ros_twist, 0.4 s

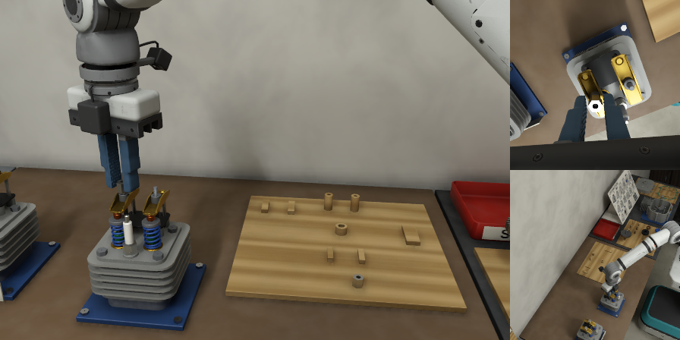R 447 535 172, 0 0 -100, -35 -94 0, 19. Base. Camera -137 285 450, 91 12 -40, 13 -99 0

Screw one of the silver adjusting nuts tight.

twist: {linear: {x: -0.002, y: 0.000, z: 0.000}, angular: {x: 0.00, y: 0.02, z: 2.20}}
gripper: {position: 0.019}
cmd_vel: {linear: {x: 0.000, y: 0.000}, angular: {z: 0.000}}
